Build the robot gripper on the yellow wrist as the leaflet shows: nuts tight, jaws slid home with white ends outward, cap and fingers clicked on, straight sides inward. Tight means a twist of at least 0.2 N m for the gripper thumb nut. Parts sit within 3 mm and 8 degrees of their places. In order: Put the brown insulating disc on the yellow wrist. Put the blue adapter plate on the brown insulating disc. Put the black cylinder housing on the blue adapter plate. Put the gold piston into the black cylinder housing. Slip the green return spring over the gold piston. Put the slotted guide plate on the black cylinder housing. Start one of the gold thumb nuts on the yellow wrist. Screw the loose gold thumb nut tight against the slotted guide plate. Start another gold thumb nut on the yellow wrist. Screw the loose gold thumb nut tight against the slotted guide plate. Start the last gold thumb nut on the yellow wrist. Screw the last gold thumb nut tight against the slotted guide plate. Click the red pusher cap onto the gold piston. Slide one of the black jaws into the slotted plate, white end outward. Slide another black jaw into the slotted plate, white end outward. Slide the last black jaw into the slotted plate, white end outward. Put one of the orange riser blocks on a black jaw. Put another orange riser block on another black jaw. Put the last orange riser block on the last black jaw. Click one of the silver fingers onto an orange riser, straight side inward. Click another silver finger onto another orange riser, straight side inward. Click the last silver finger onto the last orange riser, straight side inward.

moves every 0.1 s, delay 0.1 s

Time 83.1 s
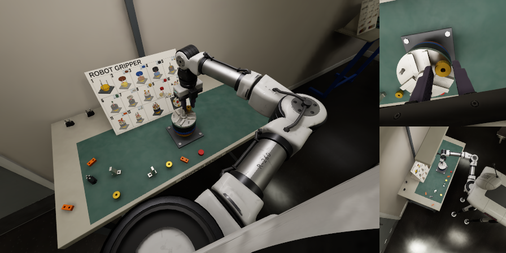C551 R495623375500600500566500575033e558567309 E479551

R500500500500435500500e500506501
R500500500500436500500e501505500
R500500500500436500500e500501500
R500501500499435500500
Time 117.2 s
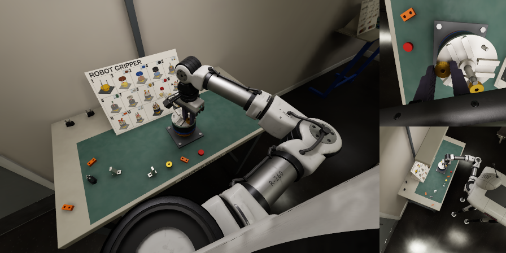C551 R496622356500600500440500580025e566573300 E479551

R500502499500564500500
R500502499500564500500
R500501499499564500500e500495500
R500501499499564500500
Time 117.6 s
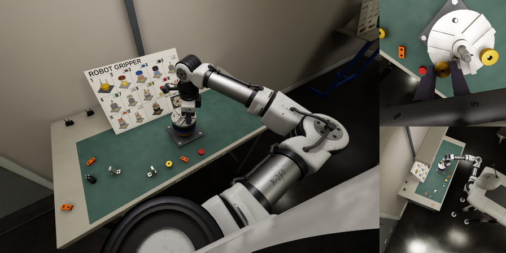C551 R496622356500600500524500597025e566571299 E479551

R500501499499564500500e500490499
R500501499499564500500
R500501499499564500500e500492499
R500501499499564500500
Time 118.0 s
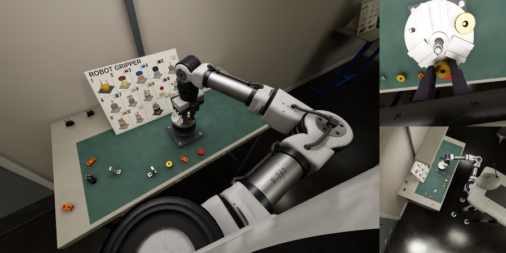C551 R496622356500600500590500543025e566568299 E479551

R500501499500564501500e500490498
R500501499500564501500
R500501499499564501500e500491498
R500501499499564501500
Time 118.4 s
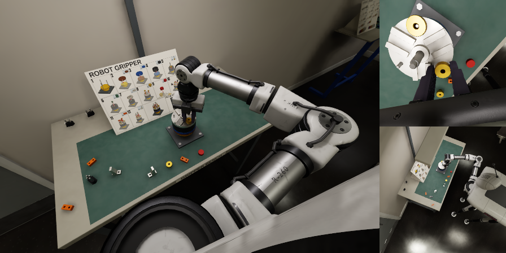C551 R496623356500600500591500457025e566565299 E479551

R500501499500564500500e499490499
R500501499500564500500
R500501499500564500500e499488498
R500501499500563500500
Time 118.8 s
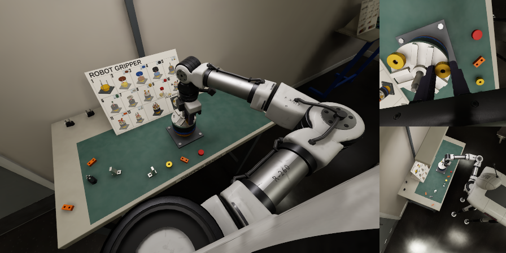C551 R496623356500600500524500403025e566561298 E479551

R500501499500559500510e498487498
R500501499500541500508
R500501499500519500500
R500501500500505500500
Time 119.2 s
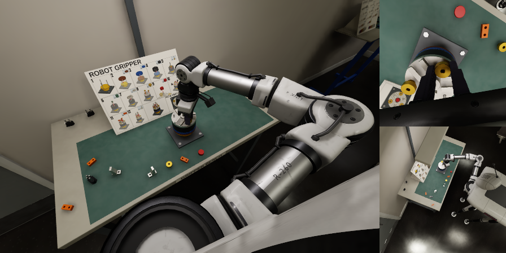C551 R496623356500600500466500406030e565557298 E479551

R500500500
hold
hold
R500500500
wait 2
R500500500500475500500
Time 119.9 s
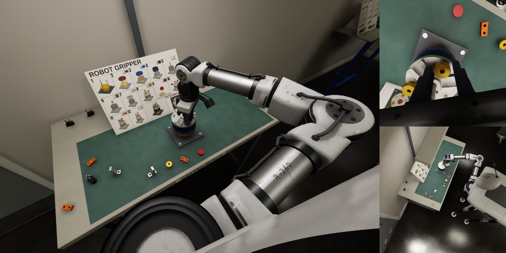C551 R496623356500600500466500406033e565557298 E479551

R500500500500450500500e502509501
R500500500500437500500
R500500500500436500500e501511502
R500501500500435500500
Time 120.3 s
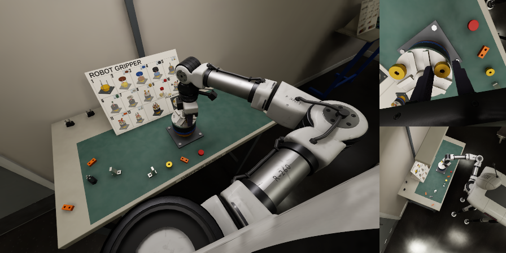C551 R496623356500600500540500409033e566562298 E479551

R500500501500435500500e500509502
R500500500500435500500
R499500500500436500500e500509502
R500501500500436500500
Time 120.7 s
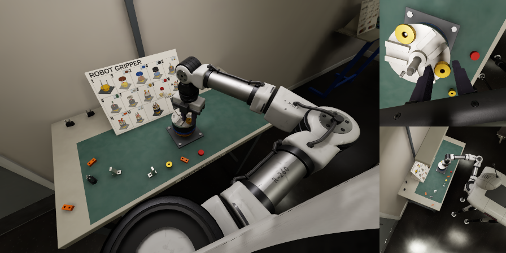C551 R496623356499600500597501475033e566567299 E479551

R500500500500435500500e500507501
R500500500500435500500
R500499500500435500500e500506501
R500500500500436500500
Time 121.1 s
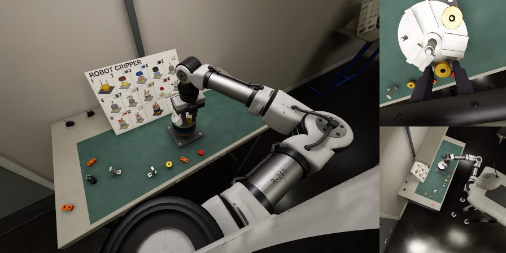C551 R496623356499600500580501560033e566570299 E479551

R500500500500436500500e500506501
R500501500501435500500
R500500500501435500500e500504500
R500500500500435500500
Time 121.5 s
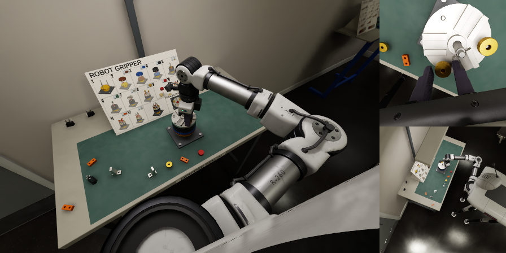C551 R496623356499600500503500600033e566573299 E479551

R500500500500436500500e499502501
R500500500500436500500
R500500500501435500500e499503501
R499500500501435500500
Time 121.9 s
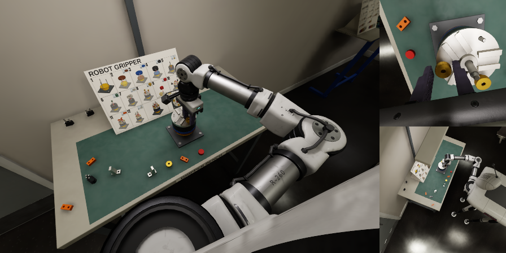C551 R496622356499600500424500564033e566574300 E479551

R500501500500435500500
R500501500500436500500e500506501
R500500500500439500467
R500499500500459500500
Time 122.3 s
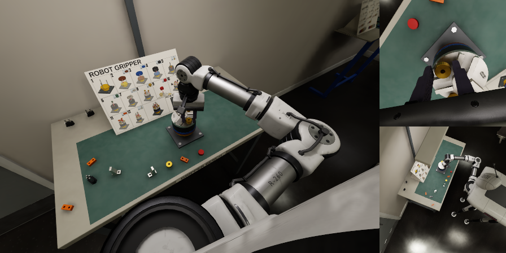C551 R496624356500600500402500482033e566577300 E479551

R500500500500481500500
R500500500500495500500
hold
hold
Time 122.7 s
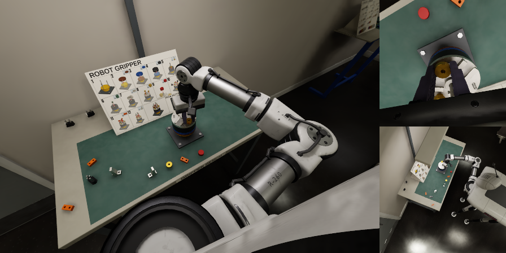C551 R496624356500600500406500465025e566578300 E479551

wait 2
R499500500500525500500e501496500
R499500500500550500500
R500500500500564500500
R500500500500564500500
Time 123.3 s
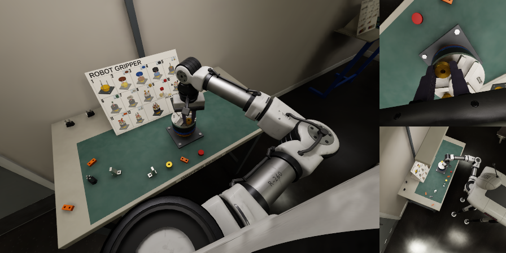C551 R496624356500600500400500508025e566577300 E479551

R500500500500565500500
R500500500500565500500e500485499
R500500500500565500500
R500500499500565500500e500488499
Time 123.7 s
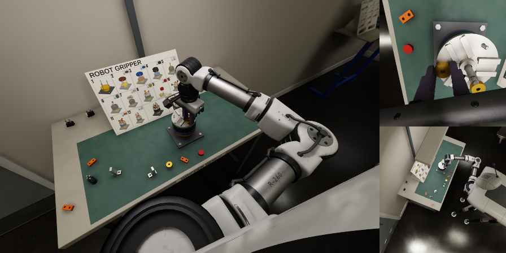C551 R496623356499600500444500583025e566573300 E479551

R500500499500565500500
R500499499500564500500e499491500
R500499499499564500500
R500499499499565500500e500491499
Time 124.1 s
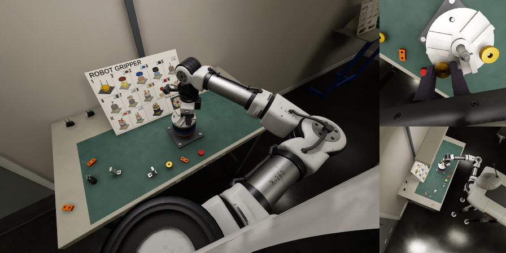C551 R496623356500600500530500596025e566571299 E479551

R500499499500565500500
R500499499500565500500e500491499
R500499499499565500500
R500499499499565501500e500492499
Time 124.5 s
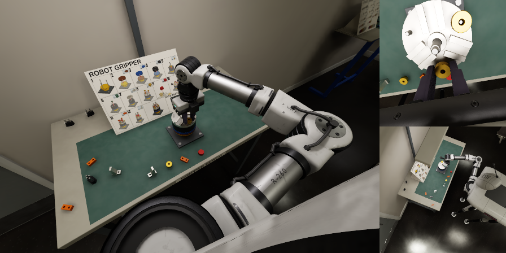C551 R496623356500600500593500536025e566568299 E479551

R500499499500564501500
R500499499500564500500e500489498
R500499499500565500500
R500499499500565501500e499488498
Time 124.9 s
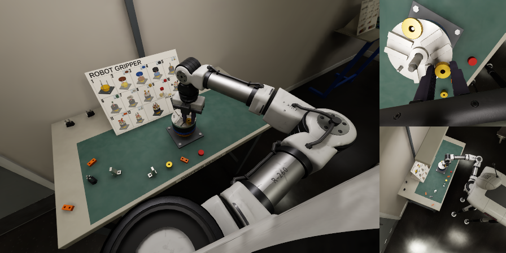C551 R496624356500600500586500450025e566565299 E479551

R500499499500565501500
R500499499500564500500e499488498
R500499499500565500500
R499499499500561501510e498487498
